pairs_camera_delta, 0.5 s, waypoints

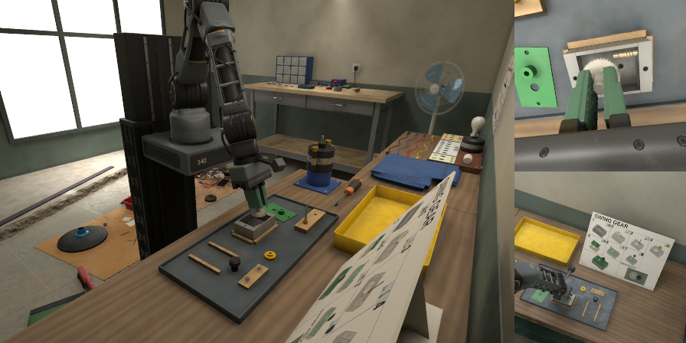R 1 76 742, 22 96 19, -58 29 -76, 11. Base. Camera 432, 2 -93 -37

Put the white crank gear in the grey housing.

position x=-2 y=+4 z=+7 rotation rx=+0.2 ry=-0.2 rz=+0.2 grip=-4 | base forward=+0 left=+0 turn_left=+0.0
